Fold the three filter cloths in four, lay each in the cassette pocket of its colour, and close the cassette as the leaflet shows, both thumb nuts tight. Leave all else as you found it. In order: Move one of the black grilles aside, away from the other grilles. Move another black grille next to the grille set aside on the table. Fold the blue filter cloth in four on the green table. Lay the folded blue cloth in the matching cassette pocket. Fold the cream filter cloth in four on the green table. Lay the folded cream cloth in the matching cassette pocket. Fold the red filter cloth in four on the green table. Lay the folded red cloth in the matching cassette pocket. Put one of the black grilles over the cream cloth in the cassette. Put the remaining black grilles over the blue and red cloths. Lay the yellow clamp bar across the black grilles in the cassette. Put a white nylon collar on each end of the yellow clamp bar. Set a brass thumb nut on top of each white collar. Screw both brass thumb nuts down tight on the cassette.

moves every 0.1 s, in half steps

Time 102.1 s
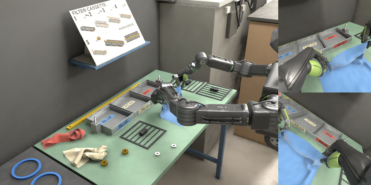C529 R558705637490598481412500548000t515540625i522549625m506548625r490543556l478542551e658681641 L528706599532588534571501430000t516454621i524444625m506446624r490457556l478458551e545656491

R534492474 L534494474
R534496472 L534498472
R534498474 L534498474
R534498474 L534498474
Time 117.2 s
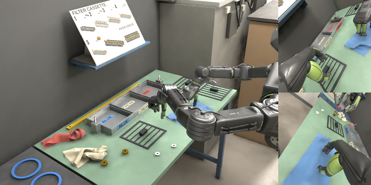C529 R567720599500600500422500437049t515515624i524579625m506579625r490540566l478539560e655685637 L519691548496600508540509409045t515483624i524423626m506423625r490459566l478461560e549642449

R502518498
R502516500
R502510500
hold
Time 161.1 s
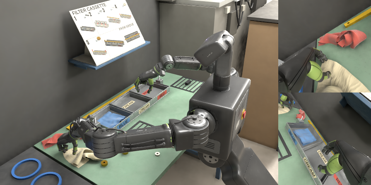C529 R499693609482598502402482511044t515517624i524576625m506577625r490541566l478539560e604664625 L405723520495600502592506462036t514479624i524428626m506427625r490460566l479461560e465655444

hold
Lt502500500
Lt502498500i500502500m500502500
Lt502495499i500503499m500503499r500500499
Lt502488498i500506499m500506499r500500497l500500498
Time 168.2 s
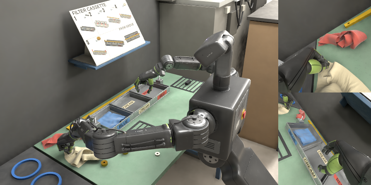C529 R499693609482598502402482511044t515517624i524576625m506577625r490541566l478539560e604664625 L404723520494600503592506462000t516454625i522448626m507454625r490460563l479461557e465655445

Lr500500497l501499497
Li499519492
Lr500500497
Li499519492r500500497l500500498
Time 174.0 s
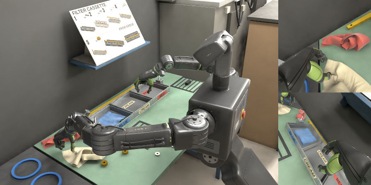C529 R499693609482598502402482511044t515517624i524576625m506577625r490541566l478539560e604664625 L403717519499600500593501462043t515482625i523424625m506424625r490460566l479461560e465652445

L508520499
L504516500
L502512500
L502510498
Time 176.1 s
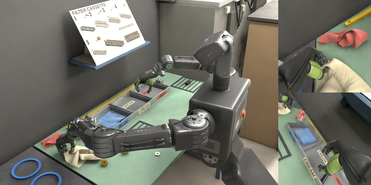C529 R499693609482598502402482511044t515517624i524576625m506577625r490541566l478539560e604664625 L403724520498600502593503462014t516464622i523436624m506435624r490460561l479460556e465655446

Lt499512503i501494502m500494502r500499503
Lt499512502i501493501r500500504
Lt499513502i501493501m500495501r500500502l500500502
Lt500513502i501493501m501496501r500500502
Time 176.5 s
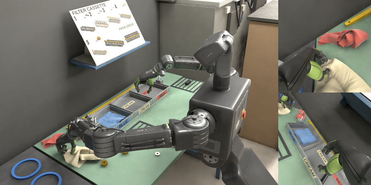C529 R499693609482598502402482511044t515517624i524576625m506577625r490541566l478539560e604664625 L404724520498600502593502462027t515472623i524430625m506430625r490460565l479460558e465655446

Lt500512502i501495501
Lt500512502i501496501l500500501
Lt500505501i500501500m500501500
Lt501498500l500501501
Lt501492499i499505499m499504499r500500498l501500499
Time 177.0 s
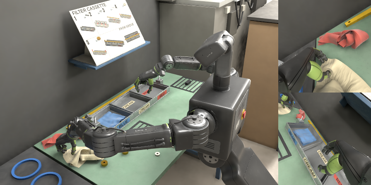C529 R499693609482598502402482511044t515517624i524576625m506577625r490541566l478539560e604664625 L404723520498600502593502462033t515476624i524428625m507428625r490460566l478461559e465655446

Lt501486497i499507499m499506498r500500497l501500497
Lt502480494i499510498m499509497
Lt502482494i499509498m500509497r500500497l500500497
Lt501488497i499507499r500500497
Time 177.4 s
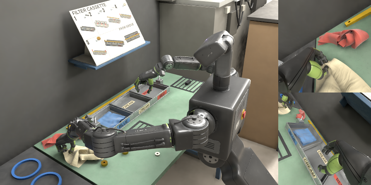C529 R499693609482598502402482511044t515517624i524576625m506577625r490541566l478539560e604664625 L403724520498600502593502462005t516457619i523438623m506437622r490460563l479460556e465655446

Lt500497500i500503500m500503500l500500498
Lt499504502i500499501m500500501r500500497l501499498
Lt499506503m500500502l501499498
Lt499507503i500498502m500499502r499499497l500499498
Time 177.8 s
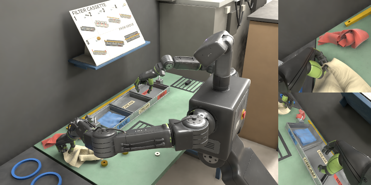C529 R499693609482598502402482511044t515517624i524576625m506577625r490541566l478539560e604664625 L404724520498600502593503462004t516458620i523440623m506439623r491460559l479460553e465655446

Lt499506503i501497502
Lt500505502r499498499
Lr500499502l500500501
Lr500500503l500501503
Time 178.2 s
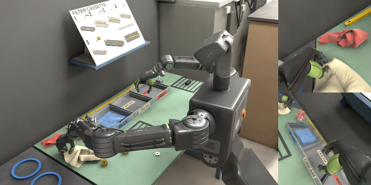C529 R499693609482598502402482511044t515517624i524576625m506577625r490541566l478539560e604664625 L404724520498600502593503462007t516461622i523440624m506439624r490458559l478459553e465655446

Lt500504501r500500502l501501502
Lt500505501m500498501r500500502l501501502
L504512496t499506502i501500501m500500501r500501506l500501505
Lt500499500i500499501m500501500r500501505l500501504
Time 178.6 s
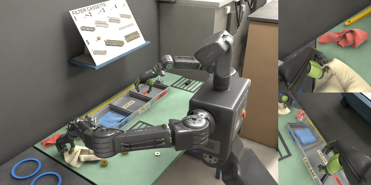C529 R499693609482598502402482511044t515517624i524576625m506577625r490541566l478539560e604664625 L404724520498600502593503462008t516463623i523440624m506439624r490459562l479461556e465655446

L504510496t501489496i499503499m500505498r500500501l500500501
Lt502481493i499507498m500509497r500500497l501499497
Lt502482493i499507498m500508497
Lt502484494i499507498m500508497r500500497l501499498
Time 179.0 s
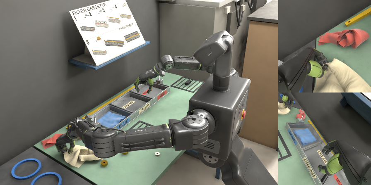C529 R499693609482598502402482511044t515517624i524576625m506577625r490541566l478539560e604664625 L403724520498600502593502462000t517455621i523442624m506442624r490459562l479460556e465655446

Lt501484492i499508497m499509496r500500497l500500498
Lt501483492i499509497m499510496l500500498
L504508496r500499497l500500498
Ll500499498
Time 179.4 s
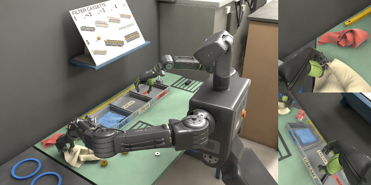C529 R499693609482598502402482511044t515517624i524576625m506577625r490541566l478539560e604664625 L404724519498600502593502462000t517455621i523442624m505445623r490459559l479460553e465655446

Lt501483492i498510497r500499497l500499498
Lm500508496
Lt501482492i498511497r500499498l500499499
Ll500499499
hold
L504508496t501481491i498512496m500509496
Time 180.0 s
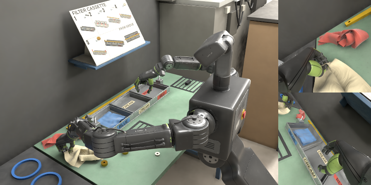C529 R499693609482598502402482511044t515517624i524576625m506577625r490541566l478539560e604664625 L404724519498600502593502462000t517455622i523442625m505445624r490458556l478458551e465655446

L506500496
L506490496
L506480496m500510495
L506472496t501480490i499513495
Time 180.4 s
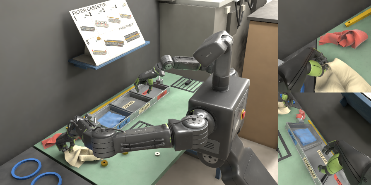C529 R499693609483598502402482511044t515517624i524576625m506577625r490541566l478539560e604664625 L404721519499600501593502462000t517455622i523442625m506445624r490458556l478458551e465654444

L506470496
L506468498t501480490i498513495
L514456495500506504500e505476480
L521442491503514508500e506470466
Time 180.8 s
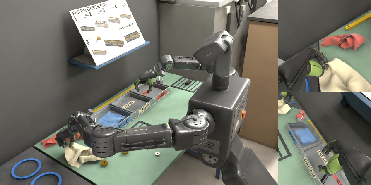C529 R499693609482598502402482511044t515517624i524576625m506577625r490541566l478539560e604664625 L406713518497600501591504459000t517455622i524442625m507445624r490458556l478458551e465651442

L525432488505516510500
L527434488507516508500
L525434488507516508500
L525434488505516508500
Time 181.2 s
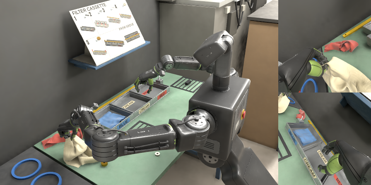C529 R499693609482598502402482511044t515517624i524576625m506577625r490541566l478539560e604664625 L412699516490599506585512449000t517455622i524442625m507445624r490458556l478458551e468646431

L525434490505516508500
L527432490505516508500
L530432492507518508500e516478467
L532430496506518506500
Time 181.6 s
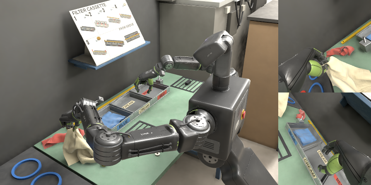C529 R499693609482598502402482511044t515517624i524576625m506577625r490541566l478539560e604664625 L417685514485598512577519439000t518455622i524442625m507445624r490458556l478458551e471642423

L534430498504518504500
L534430498504518504500
L532430498506518506500
L532430498506518506500
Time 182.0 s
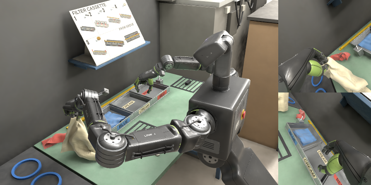C529 R499693609482598502402482511044t515517624i524576625m506577625r490541566l478539560e604664625 L424670514483597518567525430000t518455622i524442625m507445624r490458556l478458551e474639417

L534430498506518504500
L534428498504520504500
L532430498504520504500e509484489
L532430500506518504500e509482491
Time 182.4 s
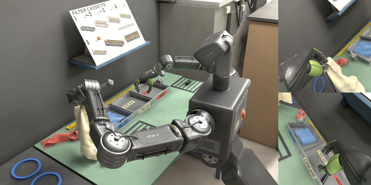C529 R499693609482598502402482511044t515517624i524576625m506577625r490541566l478539560e604664625 L431655514483596524556529422000t518455622i524442625m507445624r490458556l478458551e477636414

L530440502504518504500e506486496
L528452506502518502500e502490500
L527458510502516500500
L527458512502516500500
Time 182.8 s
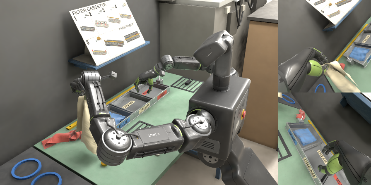C529 R499693609482598502402482511044t515517624i524576625m506577625r490541566l478539560e604664625 L437644515485595528545532417000t518455622i524442625m507445624r490458556l478458551e477633414

L529458510502518500500
L529456508504518502500
L527458508504518502500
L527460508502516500500
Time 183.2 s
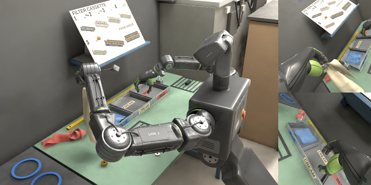C529 R499693609482598502402482511044t515517624i524576625m506577625r490541566l478539560e604664625 L443636518488594532533534412000t518455622i524442625m507445624r490458556l478458551e477631416

L518474507500510500500
L506490502500504500500
hold
L502498498
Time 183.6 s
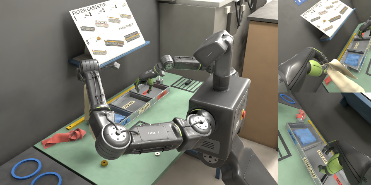C529 R499693609482598502402482511044t515517624i524576625m506577625r490541566l478539560e604664625 L444634518489594532530534411000t518455622i524442625m507445624r490458556l478458551e476631417

hold
hold
hold
L502498500
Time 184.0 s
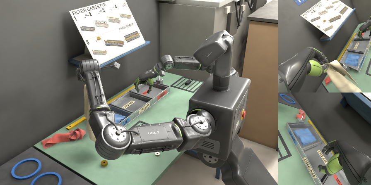C529 R499693609482598502402482511044t515517624i524576625m506577625r490541566l478539560e604664625 L444634518489594532530534411000t518455622i524442625m507445624r490458556l478458551e476631417

hold
hold
hold
hold
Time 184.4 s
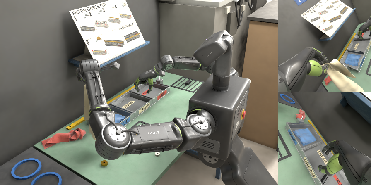C529 R499693609482598502402482511044t515517624i524576625m506577625r490541566l478539560e604664625 L444634518489594532530534411000t518455622i524442625m507445624r490458556l478458551e476631417

hold
hold
hold
hold
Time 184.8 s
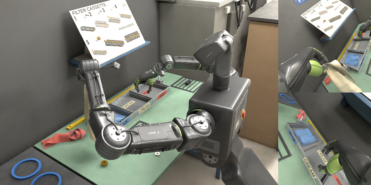C529 R499693609482598502402482511044t515517624i524576625m506577625r490541566l478539560e604664625 L444634518489594532530534411000t518455622i524442625m507445624r490458556l478458551e476631417

hold
hold
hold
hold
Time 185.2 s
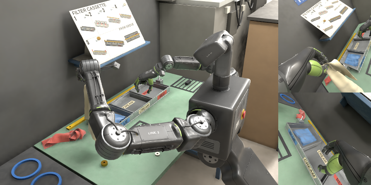C529 R499693609482598502402482511044t515517624i524576625m506577625r490541566l478539560e604664625 L444634518489594532530534411000t518455622i524442625m507445624r490458556l478458551e476631417

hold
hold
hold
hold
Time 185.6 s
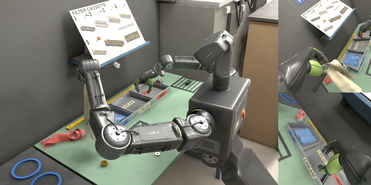C529 R499693609482598502402482511044t515517624i524576625m506577625r490541566l478539560e604664625 L444634518489594532530534411000t518455622i524442625m507445624r490458556l478458551e476631417

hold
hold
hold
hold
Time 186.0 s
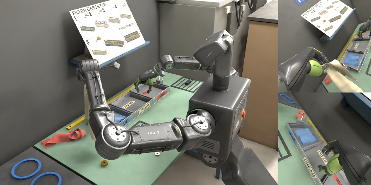C529 R499693609482598502402482511044t515517624i524576625m506577625r490541566l478539560e604664625 L444634518489594532530534411000t518455622i524442625m507445624r490458556l478458551e476631417

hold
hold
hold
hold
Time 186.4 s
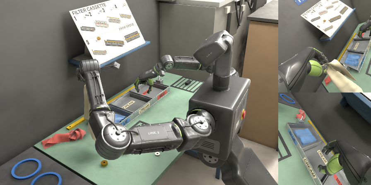C529 R499693609482598502402482511044t515517624i524576625m506577625r490541566l478539560e604664625 L444634518489594532530534411000t518455622i524442625m507445624r490458556l478458551e476631417

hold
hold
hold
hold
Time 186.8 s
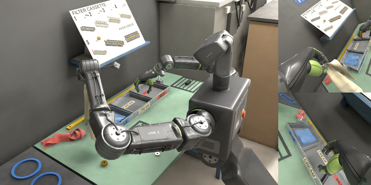C529 R499693609482598502402482511044t515517624i524576625m506577625r490541566l478539560e604664625 L444634518489594532530534411000t518455622i524442625m507445624r490458556l478458551e476631417

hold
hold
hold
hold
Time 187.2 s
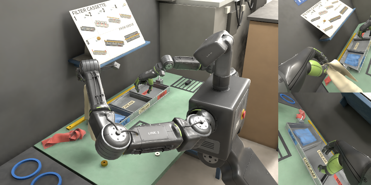C529 R499693609482598502402482511044t515517624i524576625m506577625r490541566l478539560e604664625 L444634518489594532530534411000t518455622i524442625m507445624r490458556l478458551e476631417

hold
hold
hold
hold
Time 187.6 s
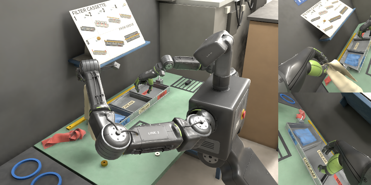C529 R499693609482598502402482511044t515517624i524576625m506577625r490541566l478539560e604664625 L444634518489594532530534411000t518455622i524442625m507445624r490458556l478458551e476631417

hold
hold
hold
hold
